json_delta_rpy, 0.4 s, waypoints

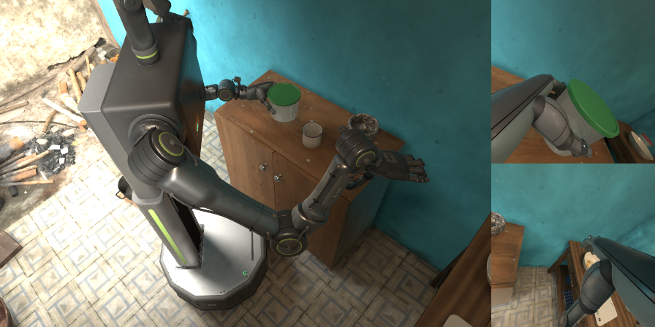R 667 -212 1146, 2 1 -100, 97 22 2, 114, tips 17 -42 126, 25 153 126, 5 154 127, -15 154 123, -37 149 99. L 415 311 985, 72 -64 -25, -66 -75 1, 112, tips 18 10 147, 25 -120 149, 5 -118 149, -15 -116 145, -33 -115 126. Camera 362 -768 2018, -8 60 -80, 99 0 -10

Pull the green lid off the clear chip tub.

{"right": {"position": {"x": 33.8, "y": 80.6, "z": 17.6}, "rotation": {"roll": 0.2, "pitch": -0.1, "yaw": 0.8}, "thumb": {"thumb_x": 0.6, "thumb_y": -0.2, "thumb_z": -0.3}, "index": {"index_x": 0.1, "index_y": 0.9, "index_z": 0.1}, "middle": {"middle_x": 0.0, "middle_y": 0.0, "middle_z": 0.1}, "ring": {"ring_x": 0.0, "ring_y": 0.0, "ring_z": 0.1}, "little": {"little_x": -0.1, "little_y": 0.6, "little_z": -0.8}}, "left": {"position": {"x": 89.1, "y": -63.1, "z": 33.8}, "rotation": {"roll": 0.1, "pitch": 0.1, "yaw": -1.0}, "grip": 0.86, "thumb": {"thumb_x": -1.0, "thumb_y": -34.0, "thumb_z": 2.0}, "index": {"index_x": -0.6, "index_y": 24.8, "index_z": 3.3}, "middle": {"middle_x": -0.1, "middle_y": 13.7, "middle_z": -0.1}, "ring": {"ring_x": 0.1, "ring_y": 6.5, "ring_z": 0.6}, "little": {"little_x": 0.0, "little_y": -0.1, "little_z": -0.2}}}
